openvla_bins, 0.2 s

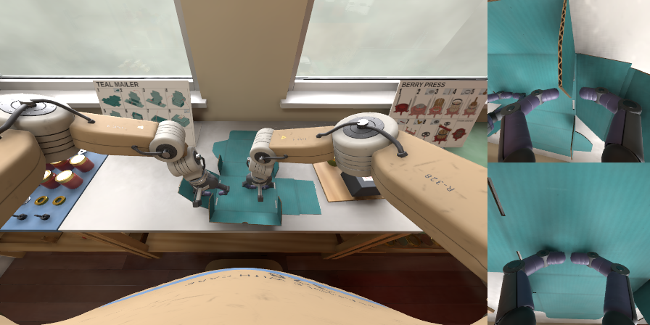R 55 109 685, 1 45 89, -100 -2 2, 6, tips 0 -13 125, 0 10 125. L -105 122 617, 21 53 82, -98 8 19, 29, tips 0 23 129, 0 -22 130. Base. Head 0 52. Camera 1402, 0 -62 -79

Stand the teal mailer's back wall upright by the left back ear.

128 128 128 128 128 128 35 128 128 128 128 128 128 129 100 140 133 129 129 59 128 128 128 128 128 128 128 128 128 128 128
